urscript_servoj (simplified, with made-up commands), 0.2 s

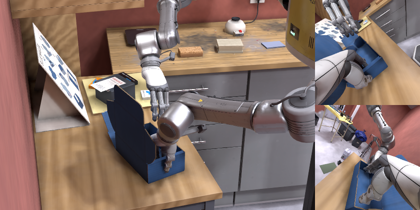R joints 69 48 -77 106 93 -35 -28, 609 -14 133, 9 16 -98, 0 99 17, 85, tips 10 1 134, 24 106 137, 6 100 135, -11 102 132. L joints 57 49 -70 94 90 -49 -34, 638 154 39, -1 7 -100, -15 99 7, 3, tips 17 -42 132, 24 -62 133, 6 -61 132, -11 -59 130. Torso joints 862. Base. Camera 985 1333 911, -23 -85 -47, -96 27 -1
right: servoj([1.1996, 0.8344, -1.3499, 1.8461, 1.6307, -0.6035, -0.4952])
right: rq_move(45)
right: set_thumb([0.010, 0.001, 0.134])
right: set_index([0.024, 0.106, 0.137])
right: set_middle([0.006, 0.100, 0.135])
right: set_ring([-0.011, 0.102, 0.132])
left: servoj([0.9956, 0.8618, -1.2170, 1.6421, 1.5703, -0.8638, -0.5896])
left: rq_move(247)
left: set_thumb([0.017, -0.042, 0.132])
left: set_index([0.024, -0.062, 0.133])
left: set_middle([0.006, -0.061, 0.132])
left: set_ring([-0.011, -0.059, 0.130])
set_torso([0.862])
set_base([0.000, 0.000, 0.0000])

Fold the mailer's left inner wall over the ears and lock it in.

right: servoj([1.1655, 0.8567, -1.3898, 1.9285, 1.3178, -0.5135, -0.1106])
right: rq_move(62)
right: set_thumb([0.011, 0.004, 0.134])
right: set_index([0.024, 0.100, 0.135])
right: set_middle([0.006, 0.096, 0.135])
right: set_ring([-0.011, 0.098, 0.132])
left: servoj([0.9908, 0.8530, -1.2246, 1.6294, 1.5662, -0.8633, -0.5968])
left: rq_move(255)
left: set_thumb([0.020, -0.069, 0.119])
left: set_index([0.023, -0.048, 0.128])
left: set_middle([0.006, -0.058, 0.132])
left: set_ring([-0.011, -0.058, 0.129])
set_base([0.000, 0.000, 0.0001])
